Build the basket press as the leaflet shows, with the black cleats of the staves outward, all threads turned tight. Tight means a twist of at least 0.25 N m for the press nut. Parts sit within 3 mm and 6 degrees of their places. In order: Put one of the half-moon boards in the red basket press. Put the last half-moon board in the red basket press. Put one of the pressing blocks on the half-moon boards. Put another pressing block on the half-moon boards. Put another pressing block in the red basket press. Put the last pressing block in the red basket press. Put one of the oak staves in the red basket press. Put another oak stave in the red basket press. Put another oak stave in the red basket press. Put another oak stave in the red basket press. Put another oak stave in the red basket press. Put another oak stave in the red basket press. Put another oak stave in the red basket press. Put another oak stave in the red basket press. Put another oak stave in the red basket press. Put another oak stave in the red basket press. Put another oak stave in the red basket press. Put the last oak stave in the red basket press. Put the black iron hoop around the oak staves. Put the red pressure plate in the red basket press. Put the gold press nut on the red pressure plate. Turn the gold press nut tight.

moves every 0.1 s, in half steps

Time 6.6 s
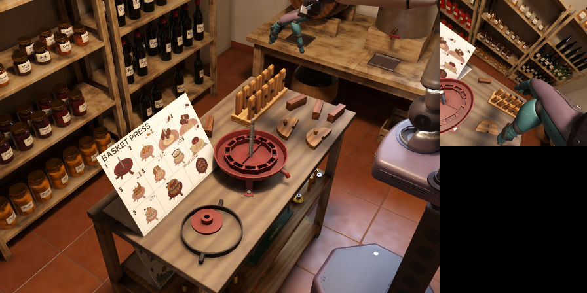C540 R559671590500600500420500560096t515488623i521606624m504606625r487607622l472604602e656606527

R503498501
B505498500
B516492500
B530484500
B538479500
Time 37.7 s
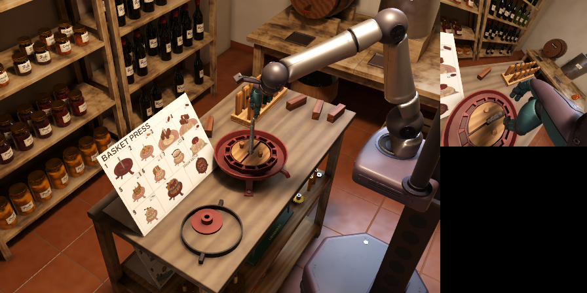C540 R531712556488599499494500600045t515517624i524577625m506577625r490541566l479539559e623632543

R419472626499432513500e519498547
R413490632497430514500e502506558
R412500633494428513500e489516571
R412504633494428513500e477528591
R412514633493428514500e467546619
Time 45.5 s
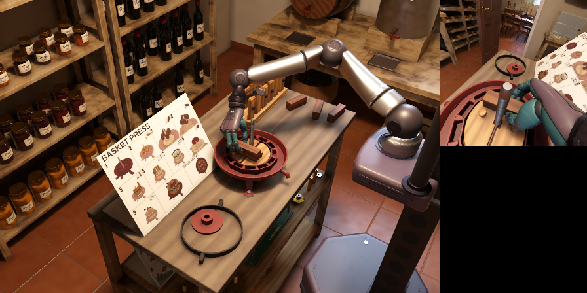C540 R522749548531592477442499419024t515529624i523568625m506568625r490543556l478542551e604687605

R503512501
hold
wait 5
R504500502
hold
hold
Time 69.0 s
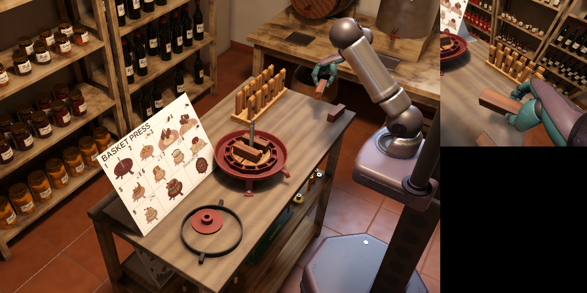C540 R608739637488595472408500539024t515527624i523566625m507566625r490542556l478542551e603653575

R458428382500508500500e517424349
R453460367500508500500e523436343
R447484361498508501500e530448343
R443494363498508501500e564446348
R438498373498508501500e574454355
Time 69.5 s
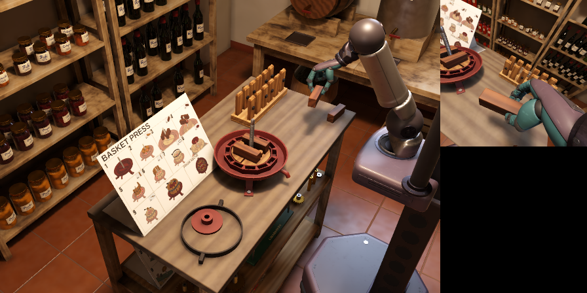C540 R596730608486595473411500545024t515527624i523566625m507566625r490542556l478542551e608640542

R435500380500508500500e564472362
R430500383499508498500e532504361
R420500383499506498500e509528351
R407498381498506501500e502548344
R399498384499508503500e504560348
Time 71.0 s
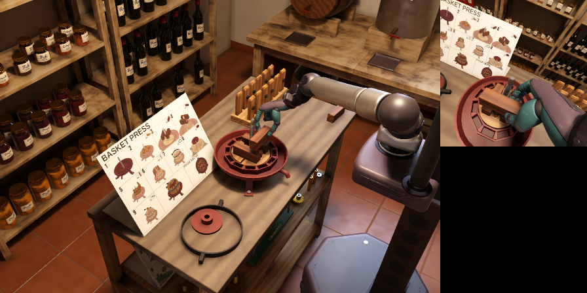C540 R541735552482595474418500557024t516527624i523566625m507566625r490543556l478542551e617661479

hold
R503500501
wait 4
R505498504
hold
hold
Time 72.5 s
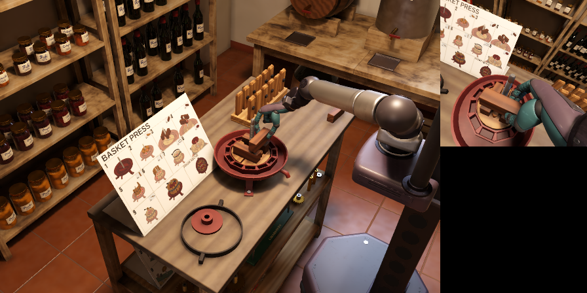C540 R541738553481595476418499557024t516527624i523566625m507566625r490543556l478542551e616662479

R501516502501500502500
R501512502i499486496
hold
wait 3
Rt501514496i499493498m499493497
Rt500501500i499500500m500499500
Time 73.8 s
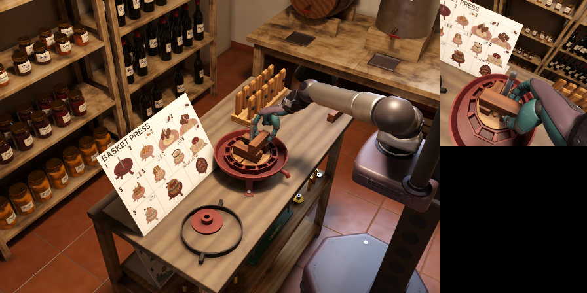C540 R541740553481595476418498557039t516519624i524573626m507573625r490543559l479541553e615663479

Rr500499503l501498506
R503488501i499500500m499500500r500497504l500499504
R503466501
R518448513t500496500i500503500m500504500r500498503l500500502e522480505
R544444539r500500502e518470517
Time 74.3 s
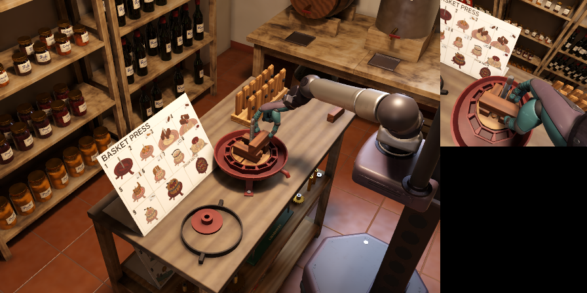C540 R542734554481595476418498557041t515518624i524575626m506575626r490539564l478539559e617661479

R574456567498502501500t500497500i500503500m500503500e507462533
R598474589r500501501e496452553
R610488601r500501501l500500501e485448566
R616496604497502499500e478448581
R615500602497504499500e476448592
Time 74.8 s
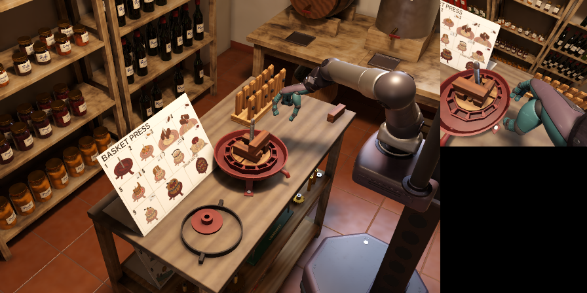C540 R560730570480595475419498558045t515516624i524577626m506577626r490540566l478539560e616652490

R616500604497504499500e479448604
R614500603498504501500e483446615
R615500605498504501500e493448626
R616500604498504501500e503450634
R616500604497504499500e513456639
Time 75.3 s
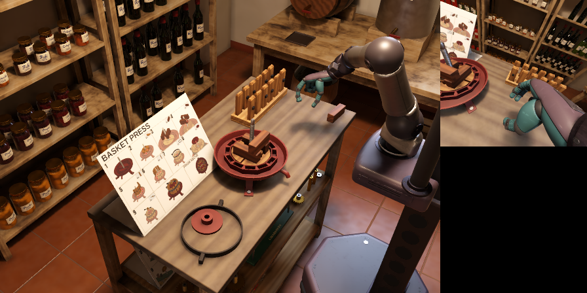C540 R586730594478594474421499561045t515516624i524577626m506577626r490541566l478539560e613640515

R615500602497504499500e517464638
R612500601498504501500e516476637
R611502600498506501500e495498636
R609508596e480516639
R608520595497504499500e473532648
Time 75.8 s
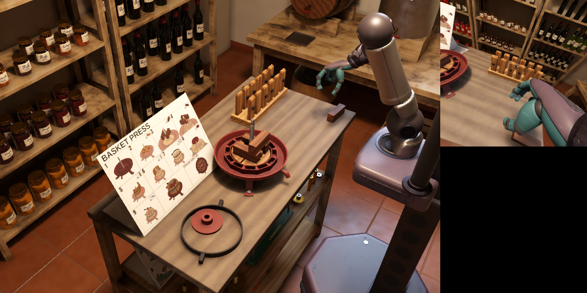C540 R609731615477594473422499563045t515516624i524577626m506577626r490541566l478539560e614636545

R605538594498504501500e481546659
R602560589497504502500e491558667
R589588576497504502500e495572662
R571606559498504501500e499578648
R548610538500504500500e500576619
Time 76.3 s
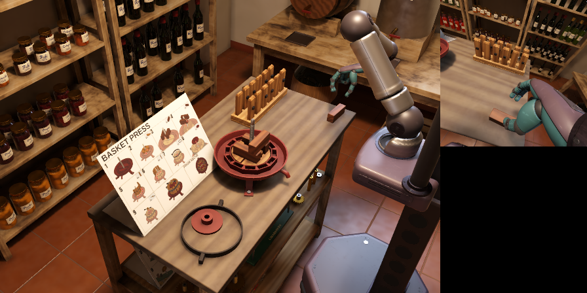C540 R627747632476593471424500565045t515516624i524577626m506577626r490541566l478539560e611649578

R528600522500504500500e501566590
R515578509e500550559
R507556503e498536537
hold
R502512499
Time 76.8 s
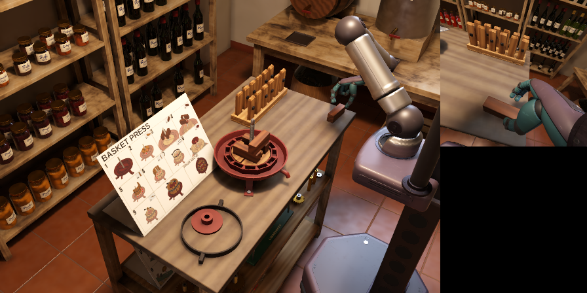C540 R630761634475593471425500566045t515516624i524577626m506577626r490541566l478539560e611659592

hold
hold
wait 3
R500498496
hold
hold
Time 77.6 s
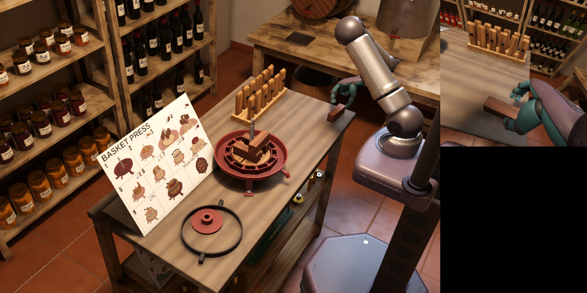C540 R630761634475593471425500566045t515516624i524577626m506577626r490541566l478539560e611659592

hold
R502518499t500502500i500498500m500498500
R502536499t500505499i500497499m500497499l501500499
R503546501500502500500t500504500i500496500m500496500l501500500
R503542501t501509499i500495499m500495499r500500499l501500499
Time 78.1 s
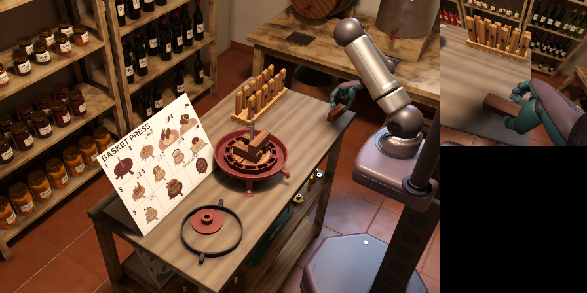C540 R630765634475593471425500566039t515520624i524574625m506575625r490541566l479539559e611662594

R503526498t500500501i500499500m500499500r499500500l500500501
R503512498t501508499i500495499m500496499r500500499l500500499
Rt500497501i500502501m500501501r500500501l500500501
Rt500503500i500496500m500496500
Rt499502501m500496501
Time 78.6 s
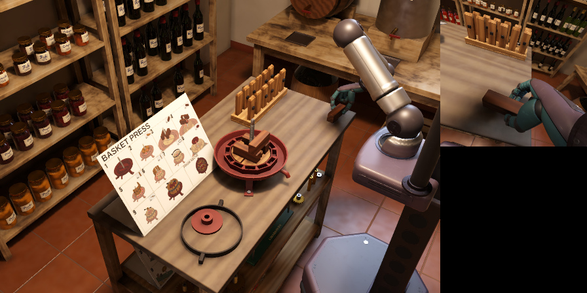C540 R630769634475593472425500566031t515524624i524570625m506571625r490540566l479539560e612664596

Ri500495500m500495500
Rt500504500i500496500m500495500l500500499
Rt500502499i500501500m500499499
Rt501513497i499496499m500495498r500500498l500500498
Rt502523493i499491497m500490496r500500497l500500497
Rt503529490i498486496m499486495l501500497
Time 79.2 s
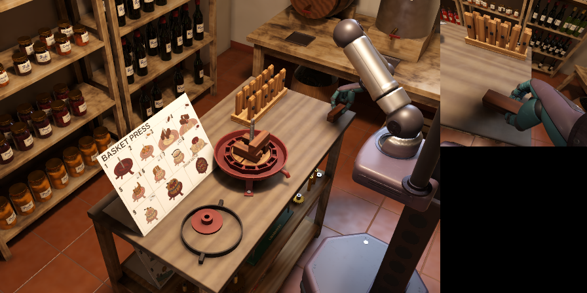C540 R630769634475593472425500566025t515528624i523568625m506568625r490540565l479539558e612664596

Rr500500497
Rm499485494r500500497l501501498
Ri499486496l500500498
Rt502527490r500500497l500500498
Rr500500497l500500498
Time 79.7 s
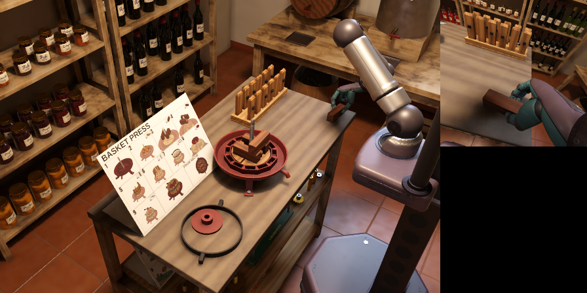C540 R630769634475593472425500566024t515528624i523567625m506567625r490540561l479539555e612664596

hold
R502496499r500501497l500501498
R500474500e496488486
R499446498503498501500e497470469
R492406495r499501499l500501499e498442442
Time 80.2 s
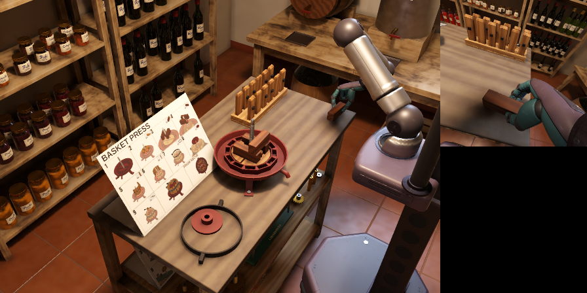C540 R630767634475593472425500566024t515528624i524567625m506567625r491541557l479540552e611662594

R486374490e503422415
R468358480500498500500e502410387
R448358467r500501499l500501499e502412366
R418378453498496501500e502422351
R396402441e503434346
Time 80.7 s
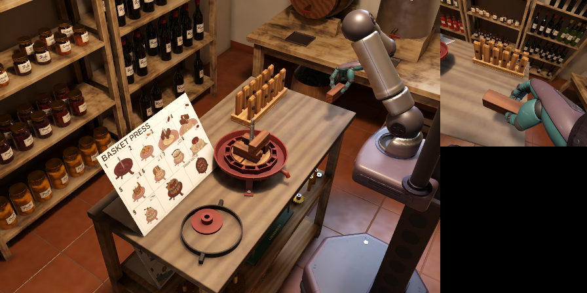C540 R624741630476593473424500565024t515528624i524567625m506567625r490542556l478542551e611645571

R375438431498496501500e504450350
R366464424500496500500e504464362
R359486421500496500500e504478376
R357494421500496500500e503490386
R357498421498496501500e501498397
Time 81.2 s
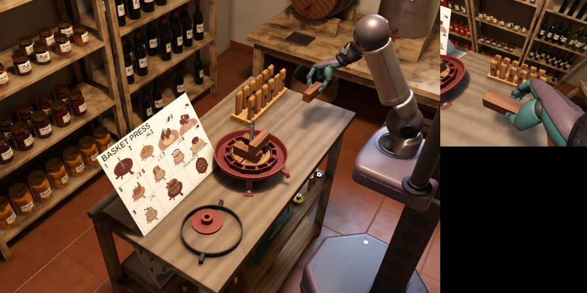C540 R593730614477593471423500563024t515528624i524567625m506567625r490542556l478542551e612637542

R357498421e497506407
R359498421501496502500e495510415
R358498420501496502500e490516421
R359498421501494502500e487522428
R358498422e481526434
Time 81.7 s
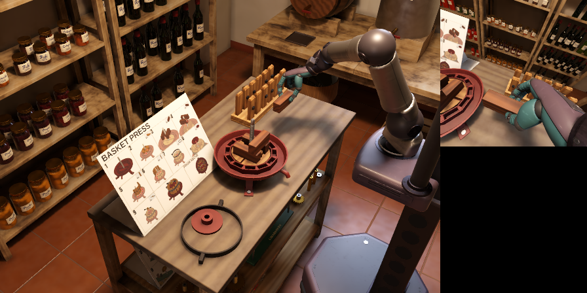C540 R563730598477593471421500561024t515528624i524567625m506567625r490542556l478542551e610640523

R359498421498496501500e476532440
R359498421e473534443
R361498420500496500500e469538448
R364498418501496502500e470542450
R377498405e482538445
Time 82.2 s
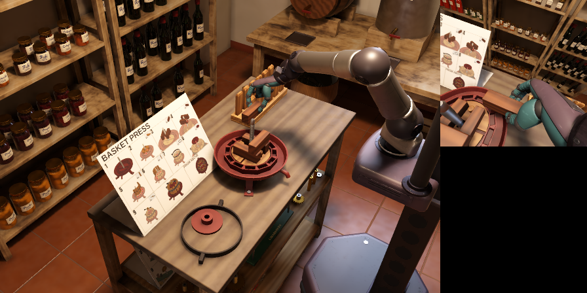C540 R535730583479593470419501559024t515528624i524567625m506567625r490542556l478542551e604647511

R405500392499498503500e499530439
R465504397e529508441
R520510413e550490452
R544522446
R534530471
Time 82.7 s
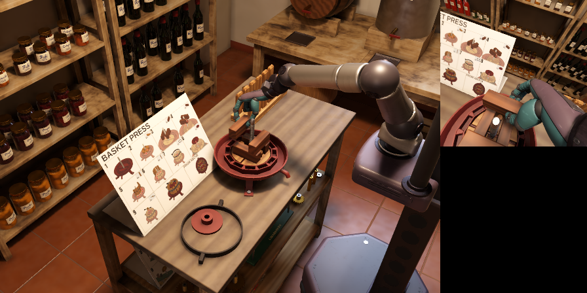C540 R523732562478593470418500558024t515528624i524567625m506567625r490542556l478542551e609649500

R515528490500498500500
hold
R504504502
hold
hold
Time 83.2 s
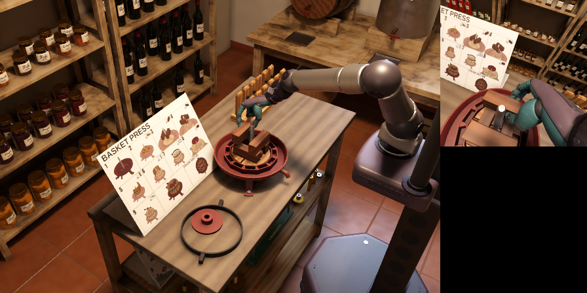C540 R526736560478593469418500557024t515528624i524567625m506567625r490542556l478542551e609649500

hold
hold
R504498502
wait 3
R509504499499500503500
R513512499498500504500
R512518497
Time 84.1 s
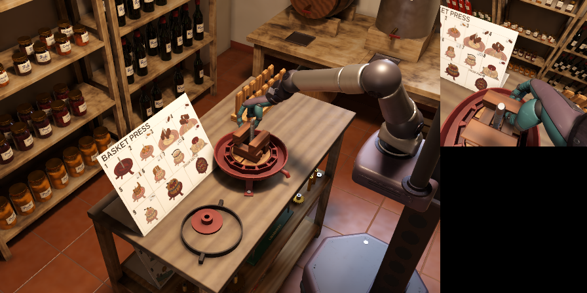C540 R527737560478592469418499557024t515528624i524567625m506567625r490542556l478542551e609649501

R507518500
R504516500
R503512501
hold
hold
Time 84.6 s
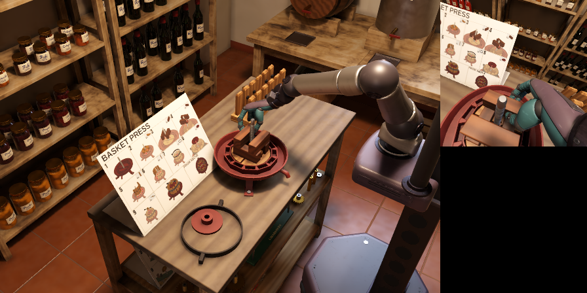C540 R527740560477592469418499557024t515528624i524567625m506567625r490542556l478542551e608650501

hold
Rt501521493i499489497m500490496
Rt500507498i500496499m500496499
Rt500499500i500501500m500501500
Rt500497500i500503500m500503500
Rt500496500i500505500m500505500
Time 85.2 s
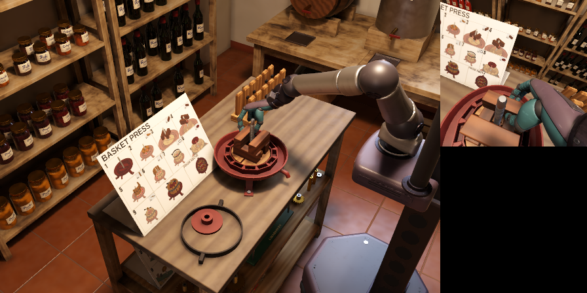C540 R527740560477592469418499557028t515526624i524569625m506569625r490542556l478542551e608650501

Rt500493500i500507500m500506500r500500503l500498503
Rt500495500i500504500m500503500r500499504l500499504
Rt500497500i500501500r500498507l501498506
R503494501r500499504l501499502
R503476501r500500504l501498503
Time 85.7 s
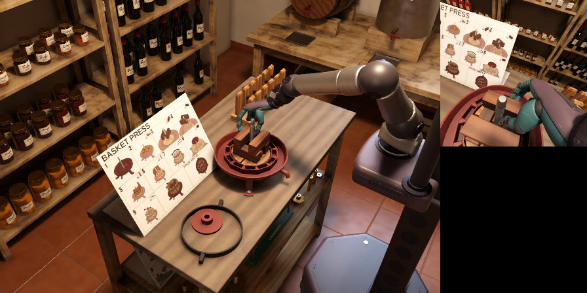C540 R527740560477592469418499557039t515520624i524574625m506574625r490541561l478540556e608650501

R503454505t500504500i500496500m500496500r500500504l500499504
R504432528503498498500i500496500r500499504e520482509
R504424559507498496500t500501500i499500500m500499500l500500502e506486517
R503436598510500494500t501508499i499497500m500496499r500500499l501500499e477500531
R504456625513502491500t500499500i500501500m500499500r499500500l501500500e452510547
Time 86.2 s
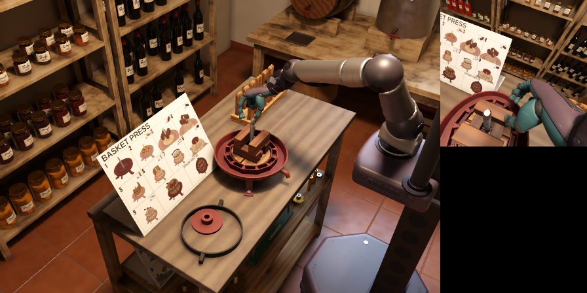C540 R527728568479593471417499556032t515524624i523571625m506570625r490540566l478539559e610647504

R505476644516502488500t501509498i500495499m500495498r500500499l500500499e433522559
R505488649517500486500t500498500i501500500m500501500r500500501l500500501e426528566
R503494650517500486500i500499500e425534572
R505498649519500488500t499496501m500502501e430538576
R505502649520502487500e433542581
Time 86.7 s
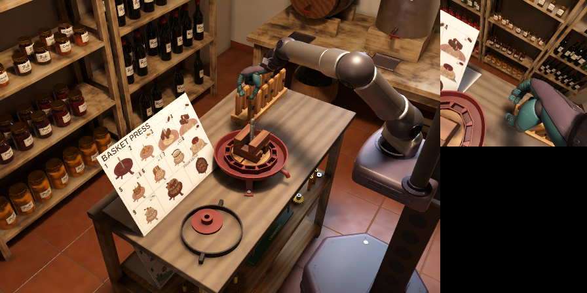C540 R528725599488598483418500557029t515525624i524569625m506569625r490540566l479539560e595652518

R504506647520502487500e438544585
R503514645519502488500e443548589
R504526640517500489500e448552593
R504540618513500491500
R504550592512500492500
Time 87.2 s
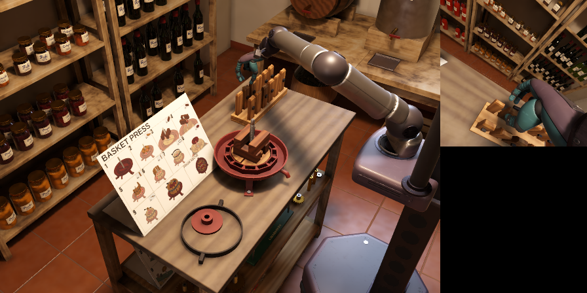C540 R529729630497600496418500557029t515524624i523569625m506569625r490540566l479539560e583663537

R503552557
R503546531506502498500
R503528512504502500500
hold
R503502501
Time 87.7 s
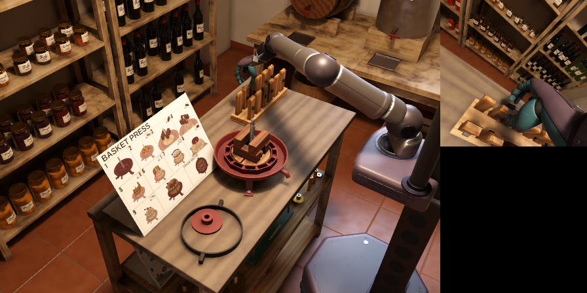C540 R529738638500600500418500558029t515524624i523569625m506569625r490540566l479539560e580667543

hold
hold
R503512501t500503500m500499500
R504528500t501508498i500497499m500497499r500500498l500501498e491514504
R504544500500498500500t500503500i500499500m500499500r500500499l501500500e489520505
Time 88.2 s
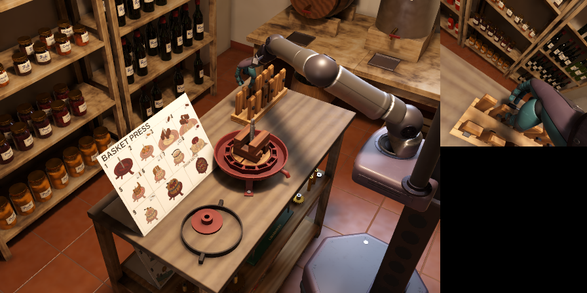C540 R529740638499600500418500558026t515527624i523568625m506568625r490540566l479539559e580668543

R504552500t501507499i500497500m500497499r500500498l500500498e487522506
R504546500t499499501i500498501m500498501r500500501l500500501
R504536500t500501500i500501500m500499500
R504522500t500506498i500497499m500496499r500500499l500500499
Rt500501500i500499500m500499500r500500501l501500500
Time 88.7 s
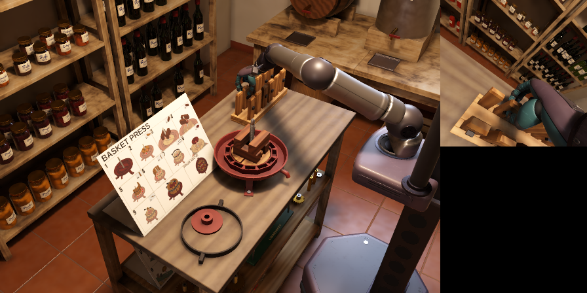C540 R529749637500600500418500557017t516533623i523565625m506564624r490540565l478539559e578671544

R503500501500500500500t500506498i500495499m500497499r500500498l501500499
Rt499499502i500499501m500498501r500500501l500500501
Ri500497501m500497501l500500501
Rt500499502m500497501
Rt500503500i500495500m500496500
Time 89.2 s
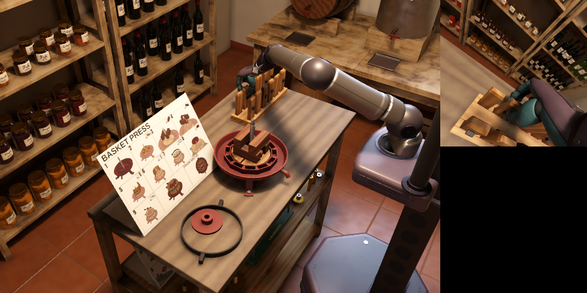C540 R529749637500600500418500557013t515533625i523562626m506561625r490540566l479539559e578671544

Rt500505500i500494500m500495500
Rt500501500i500494500m500499500
Rt500505499i500498499m500498499
Rt501512496i499496498m500496498r500500498l500500498
Rt502519493i499494497m500493496r500500497l501500497
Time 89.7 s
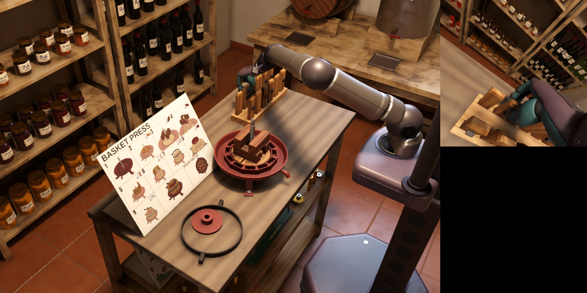C540 R529749637500600500418500557010t515534625i524559626m506560625r490540566l479539559e578671544

Rt502519493i498492497m499492496
Ri498491497m499491496r500500497l501501497
Rr500500497
Rl500500498
Rr500500497l500500498
hold
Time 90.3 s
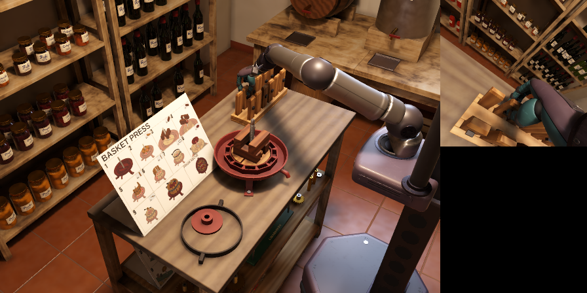C540 R529749637500600500418500557009t515536624i523559626m506559625r490540560l479540554e578671544

Ri499490496r500501497l500501498
hold
Re515476516
R504500500i498491497r500501498l500501498e532452532
Re547436544
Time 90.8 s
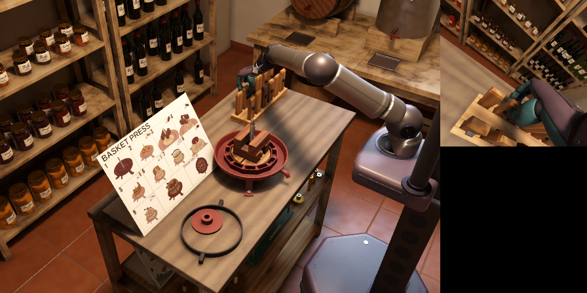C540 R529749637500600500418500557009t515535624i524559625m506559625r490541557l478541552e580668546

Re550438549
Rr499502499e551444550
Re551452553
Re550458551
Re547466551
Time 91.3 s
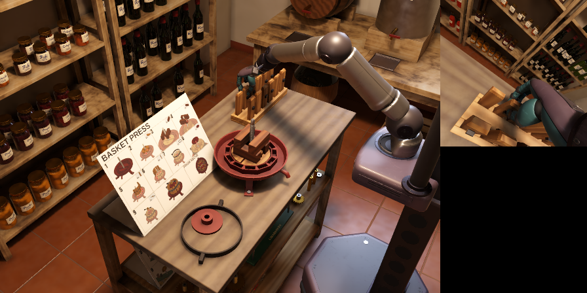C540 R529749637500600500418500557009t515535624i523559625m506559625r490543556l478542551e591656556

Re544472550
Re543476549
Re540480548
R503492501e539484542
R503472501e531482523
